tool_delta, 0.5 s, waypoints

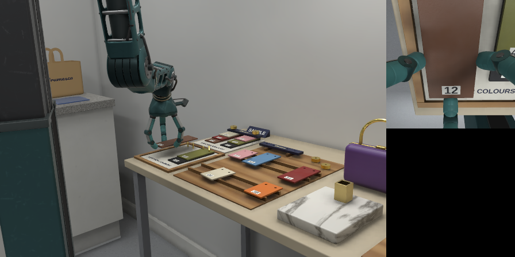R -107 345 1206, 0 100 0, 15 0 -99, 61, tips 0 -39 152, 34 20 152, -33 19 152. Base. Camera 1193, -1 24 97, 100 4 0

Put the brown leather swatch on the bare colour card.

R501500511500500501485t500506499i492494497m507496498 B500500500
